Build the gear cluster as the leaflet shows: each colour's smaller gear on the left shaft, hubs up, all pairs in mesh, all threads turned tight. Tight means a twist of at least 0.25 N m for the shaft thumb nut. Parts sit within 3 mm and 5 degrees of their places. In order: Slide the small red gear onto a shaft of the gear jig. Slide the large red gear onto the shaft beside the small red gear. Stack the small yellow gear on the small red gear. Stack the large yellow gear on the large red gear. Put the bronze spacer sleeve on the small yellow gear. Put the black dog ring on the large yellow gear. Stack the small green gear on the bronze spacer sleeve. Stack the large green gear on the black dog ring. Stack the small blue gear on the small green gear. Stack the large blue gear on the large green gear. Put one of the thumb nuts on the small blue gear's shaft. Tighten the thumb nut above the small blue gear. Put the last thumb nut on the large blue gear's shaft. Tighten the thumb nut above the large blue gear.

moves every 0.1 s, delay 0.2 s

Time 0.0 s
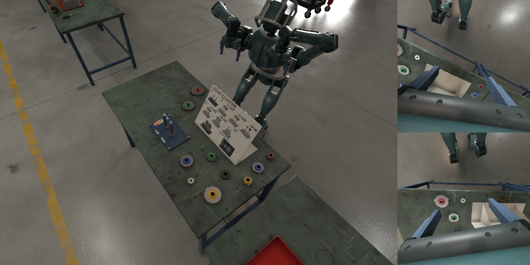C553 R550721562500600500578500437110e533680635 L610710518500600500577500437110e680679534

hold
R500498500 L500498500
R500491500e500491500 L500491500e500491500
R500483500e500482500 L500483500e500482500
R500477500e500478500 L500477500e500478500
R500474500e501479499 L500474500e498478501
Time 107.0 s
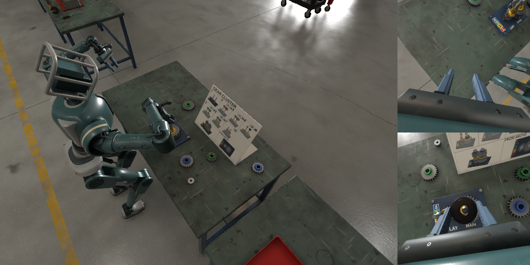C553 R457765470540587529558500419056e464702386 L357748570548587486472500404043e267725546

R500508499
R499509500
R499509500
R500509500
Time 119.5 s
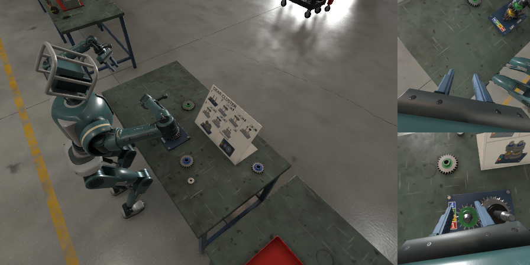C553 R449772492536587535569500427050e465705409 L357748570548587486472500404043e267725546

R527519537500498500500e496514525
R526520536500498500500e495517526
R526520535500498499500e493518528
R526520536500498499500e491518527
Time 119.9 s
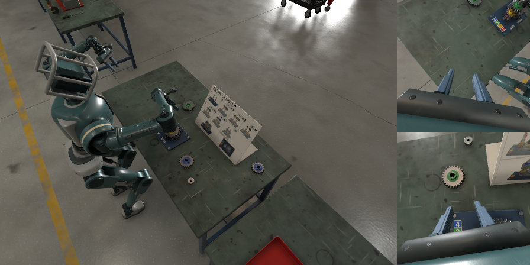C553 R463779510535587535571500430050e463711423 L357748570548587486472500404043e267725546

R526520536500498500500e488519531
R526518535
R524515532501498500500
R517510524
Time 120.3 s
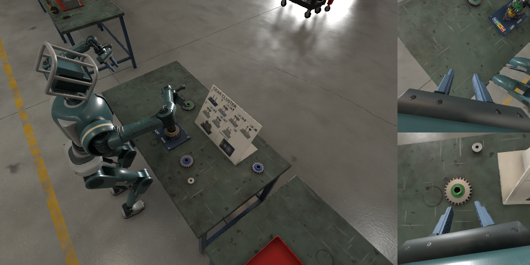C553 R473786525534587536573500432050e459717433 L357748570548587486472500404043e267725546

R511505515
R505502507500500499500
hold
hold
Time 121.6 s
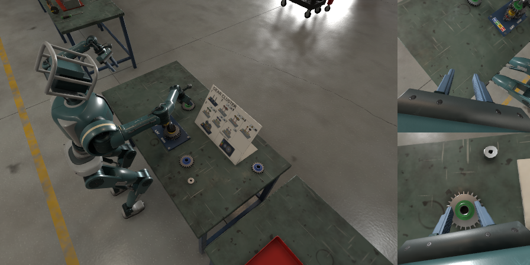C553 R481798538534587537574500433050e451728446 L357748570548587486472500404043e267725546

R500504500
hold
hold
hold
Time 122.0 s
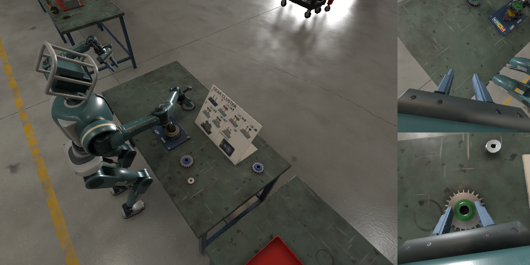C553 R481801538534587537574500433050e450731447 L357748570548587486472500404043e267725546

hold
hold
R500500499
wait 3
R500500500500500500460
R500500500500500500460
R500500500500500500460
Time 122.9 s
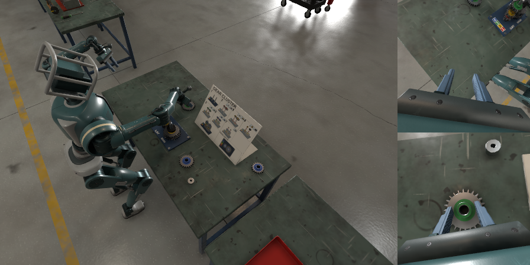C553 R481801538534587537574500433050e450731447 L357748570548587486472500404043e267725546

R500500500500500500464
hold
hold
R500496500
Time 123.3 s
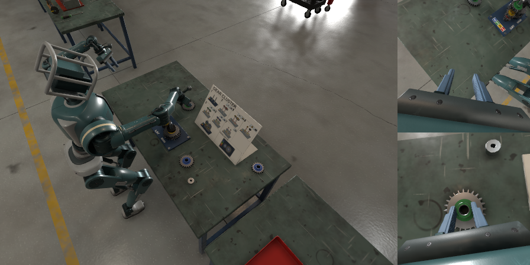C553 R481801538534587537574500433034e450731447 L357748570548587486472500404043e267725546

R500490500
R498476499
R495459498501502499500
R490448495501503500500
R484447492500503500500
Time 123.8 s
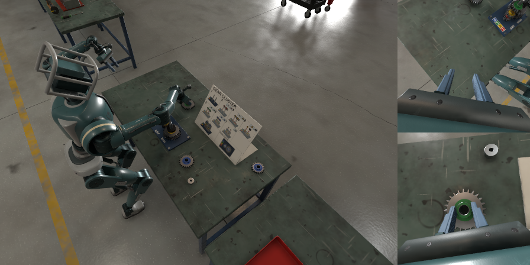C553 R480795537534587536574500432034e451728446 L358748570548587486472500404043e267725546

R479451489500502499500
R474454486501502499500
R469457483501503500500
R465462481501503500500e502470487
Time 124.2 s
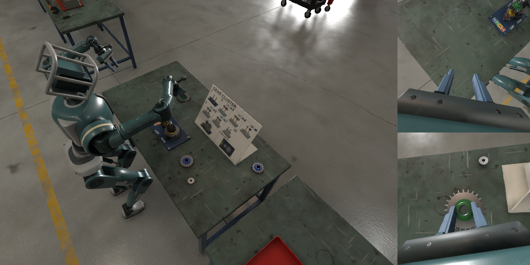C553 R472774533535587535571499430034e455715440 L358748570548587486472500404043e267725546

R462467480501503500500e500472489
R460471478500503500500e499476490
R458477478500503500500e497479493
R459483478501503500500e497483495
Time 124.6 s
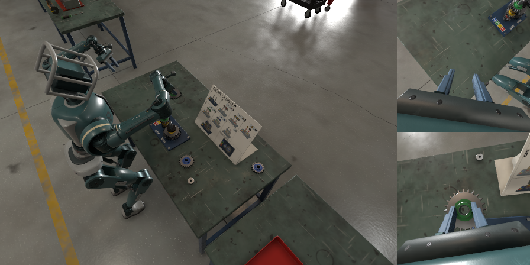C553 R456760524537587534568500426034e456702434 L358748570548587486472500404043e267725546

R465489481e497488498
R477495487500501500500e497492500
R487499493
hold
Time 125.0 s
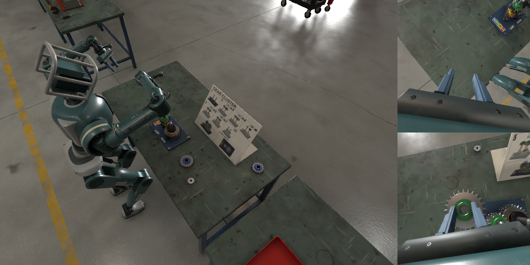C553 R440754515538587533565500424034e455695432 L357748570548587486472500404043e267724546

R498497499
hold
hold
hold
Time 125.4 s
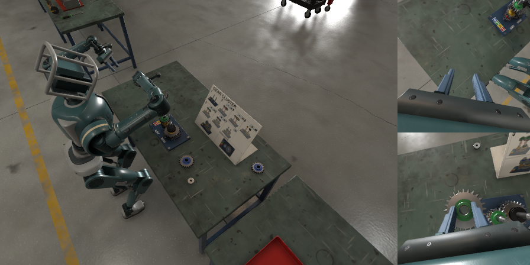C553 R438754514537587532565500424034e455694432 L358748570548587486472500404043e267725546

hold
B500498501
B499494503
B498489504
R500498499501500499500 B497485506
B496481508
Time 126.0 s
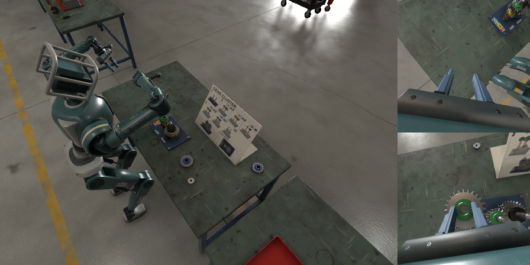C553 R439754514537587532565500424034e455694432 L357748569548587486473500404043e267725545

B496478509
B495474510
B495471512
B494469513
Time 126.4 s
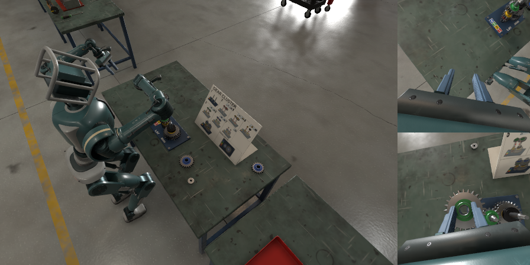C553 R441755508537587534567500426034e459694427 L358748561548587487475500403043e269725536

B494467514
B494466515
B493464515
B493463515
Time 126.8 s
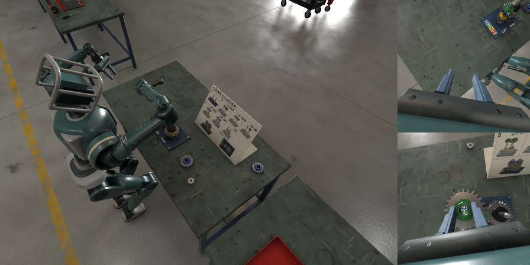C553 R444755498536587535570500429034e465694418 L359748548549587489479500402043e271725520

B493463515
B494463516
B494464515
B494466514
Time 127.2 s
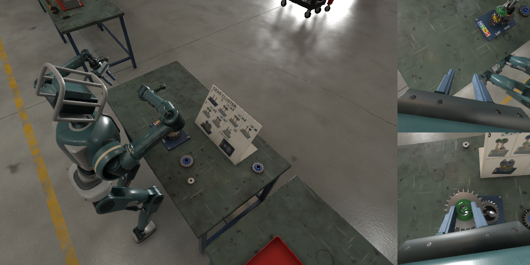C553 R448755488534587537574500432034e473694409 L361748534549587492484500401043e274725501

B494468513
B494470513
B495472512
B495476510
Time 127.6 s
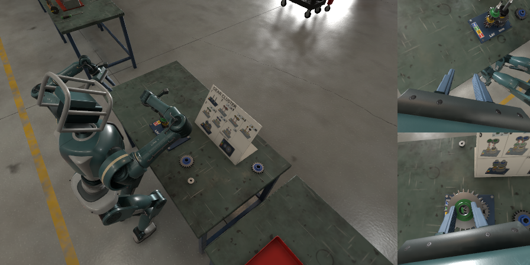C553 R453755478532587538577500436034e481694401 L364748521550587494488500401043e278725484

B496479508
B497483507
B498487506
B498491504
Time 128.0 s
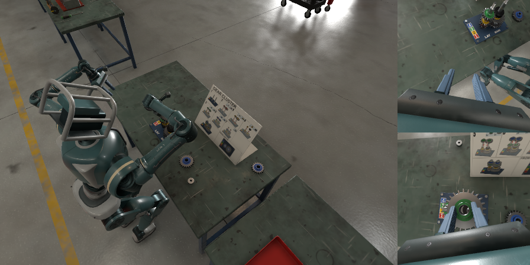C553 R456755472531587539578500438034e487694395 L366748511550587495491500400043e282725471

hold
hold
hold
hold
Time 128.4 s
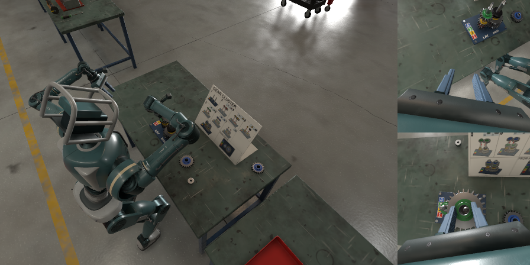C553 R457754470531587540579500439034e490694393 L366748508550587496492500400043e283725466

hold
R499499499
R499505499
R499512499
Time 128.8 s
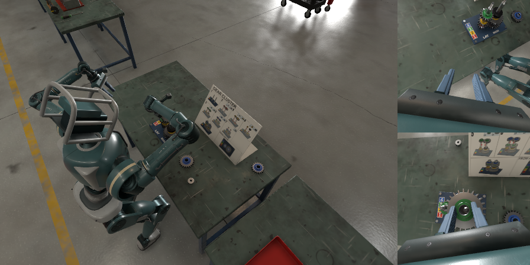C553 R457755470531587540579500439034e490694393 L366748509550587496492500400043e283725467

R499515499
R499514498
R499512498
R499511499
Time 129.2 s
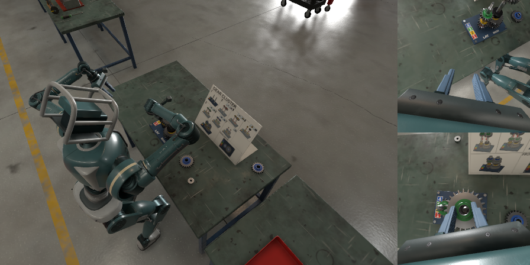C553 R457761470531586540579500439034e490697394 L366748509550587496492500400043e283725467

R499509500
R500508499
R500507499
R499509500
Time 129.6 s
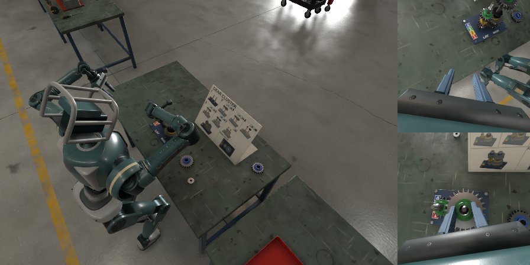C553 R457766470531587540579500439034e490700395 L366748509550587496492500400043e283725467

R499514500
R500519499
R500516499
R500511499
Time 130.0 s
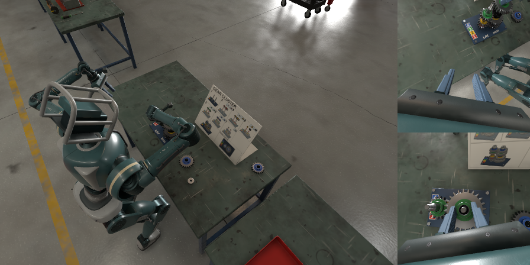C553 R457773470531586540579500439034e490703396 L366748509550587496492500400043e283725467

R500508499
R500506499
hold
hold
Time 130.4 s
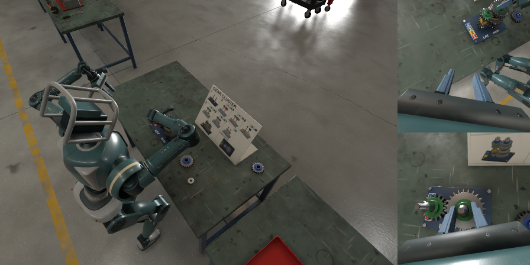C553 R457778470531586540579500439034e490707397 L366748509550587496492500400043e283725467

R500499499
hold
R500498499
hold
hold
hold
R500500500500500500511
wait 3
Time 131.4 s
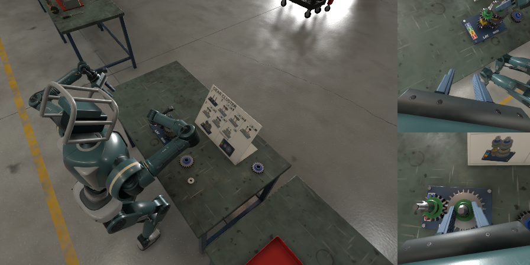C553 R457779470531586540579500439042e490708397 L366748509550587496492500400043e283725467

R500500499500500500505
R498496496
R495491492
R494482481500501500500
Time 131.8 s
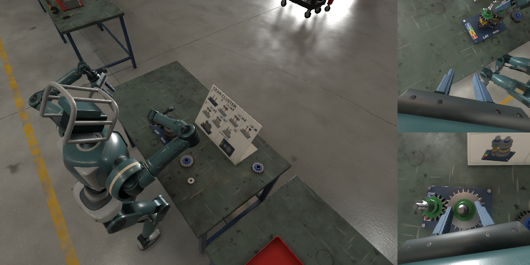C553 R457779470531586540579500439050e490708397 L366748509550587496492500400043e283725467

R497476469500502500500
R508479462500503500500
R522488458499503500500
R534496459499503501500e524493453
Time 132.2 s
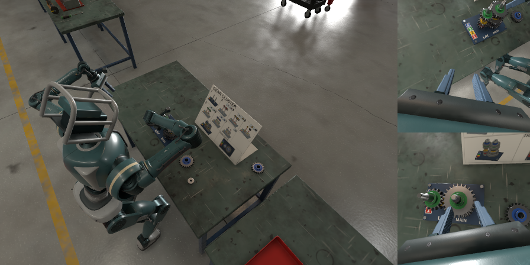C553 R455770459532586540578500437050e493703393 L366748509550587496492500400043e283725467

R540501462500503500500
R542505465500502500500
R545506468499502500500
R546507470499503500500e511507447
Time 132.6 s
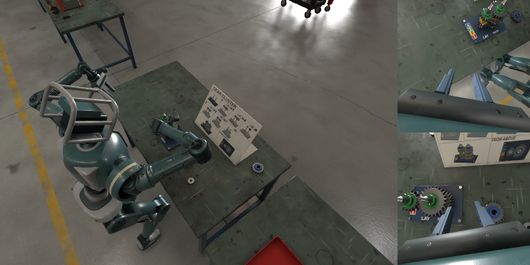C553 R470769442533586538575500434050e503700373 L366748509550587496492500400043e283725467

R547507472499503500500e506508449
R547506473500503500500e502510450
R549506474500503500500
R549506476500503499500
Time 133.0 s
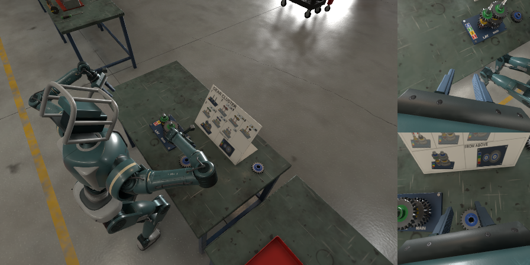C553 R491772429534587536572500431050e508704348 L366748509550587496492500400043e283725467

R549506477499503499500
R549505478499503500500
R550505478e493508473
R551504479500502500500e493505478
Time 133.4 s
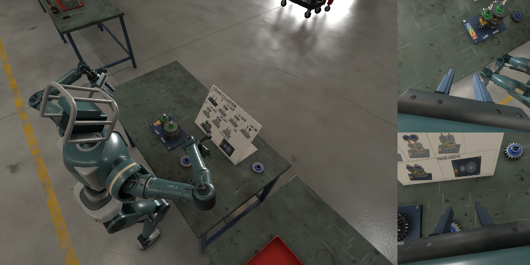C553 R516774417536587534569500428050e506711325 L366748509550587496492500400043e283725467

R550504481500503500500e495505486
R551503483500503500500e497504492
R553502483500503500500e499502497
R552502485500503499500e501502502
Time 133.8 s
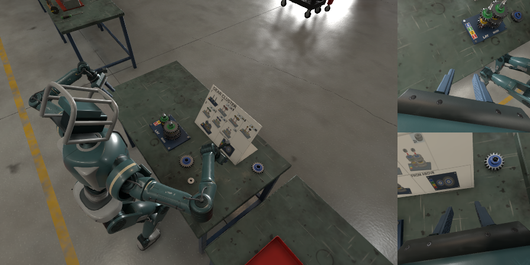C553 R536776409537587533567500425050e504713319 L366748509550587496492500400043e283725467

R552502486500503499500e503501507
R553502489500502500500e505498514
R553503492500502500500e507500520
R554504497500503499500e509504528
